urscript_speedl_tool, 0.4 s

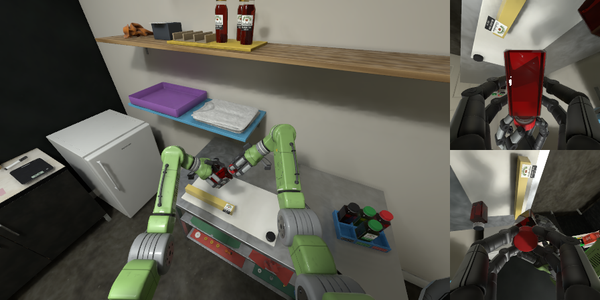R 42 536 508, -67 74 4, -29 -21 -93, 20, tips 19 -16 146, 18 20 146, -18 20 145, -18 -18 146. L -10 585 504, 72 67 19, -15 -12 98, 46, tips 19 30 146, 18 -32 146, -18 -31 146, -18 31 146. Base. Camera 827, 0 65 76, 100 0 0

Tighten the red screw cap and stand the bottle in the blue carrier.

speedl(in_tool([0.001, 0.000, 0.001, 0.01, 0.09, 1.81]), a=5) # right
rq_move(245) # right
set_thumb([0.000, 0.000, 0.000]) # right
set_index([0.000, 0.000, 0.000]) # right
set_middle([0.000, 0.000, 0.000]) # right
set_ring([0.000, 0.000, 0.000]) # right
speedl(in_tool([0.000, 0.000, 0.000, 0.00, 0.00, 0.00]), a=5) # left
rq_move(192) # left
set_thumb([0.000, 0.000, 0.000]) # left
set_index([0.000, 0.000, 0.000]) # left
set_middle([0.000, 0.000, 0.000]) # left
set_ring([0.000, 0.000, 0.000]) # left
set_base([0.000, 0.000, 0.000])
